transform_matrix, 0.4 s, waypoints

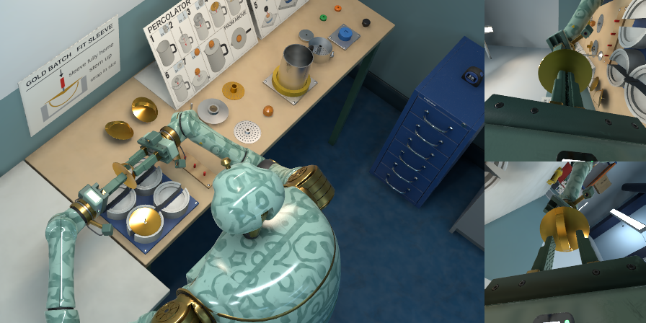R 511 -31 992, 2 100 0, -87 1 49, 36. L 511 12 990, 1 -100 0, 18 0 -98, 2. Base. Camera -170 637 2559, 26 -48 -84, -76 -64 13
right matrix: -0.490 -0.872 0.016 0.511 0.010 0.013 1.000 -0.031 -0.872 0.490 0.003 0.992; gripper: 0.036
left matrix: -0.984 0.176 0.010 0.511 -0.009 0.004 -1.000 0.012 -0.176 -0.984 -0.002 0.990; gripper: 0.002
base: 0.000 0.000 0.000

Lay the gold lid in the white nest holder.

right matrix: -0.476 -0.879 0.017 0.515 -0.026 0.034 0.999 -0.057 -0.879 0.475 -0.039 0.989
left matrix: -0.979 0.201 -0.010 0.509 0.026 0.078 -0.997 0.018 -0.200 -0.976 -0.082 0.987; gripper: 0.000
